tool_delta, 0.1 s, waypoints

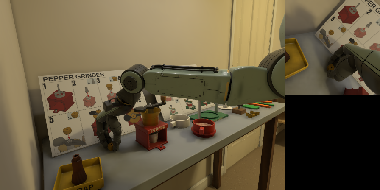R -125 272 503, 0 100 0, -76 0 66, 21, tips 19 33 149, 31 74 150, 8 72 150, -14 48 79. Camera 1152, -1 20 98, 100 5 0

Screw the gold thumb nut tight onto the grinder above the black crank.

R500500500500500500483t501516495i499493497m499493496r500500496
